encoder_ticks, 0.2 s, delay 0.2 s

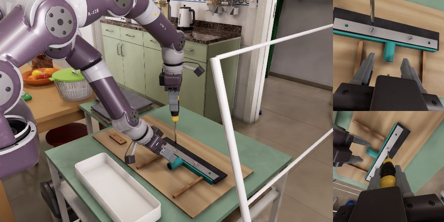R joints -10 58 7 63 0 49 -120, 595 -91 223, 5 1 -100, 76 65 5, 29. L joints -43 61 39 54 71 -21 -34, 517 -132 74, 60 -10 -79, -5 -99 9, 58. Torso joints 824. Base. Camera 21 -712 616, 59 68 -44, 75 -66 -1
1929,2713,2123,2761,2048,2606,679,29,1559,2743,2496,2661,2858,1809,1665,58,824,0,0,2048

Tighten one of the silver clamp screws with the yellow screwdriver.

1929,2715,2121,2757,2049,2612,680,19,1562,2795,2388,2709,2975,1833,1563,58,824,0,0,2048
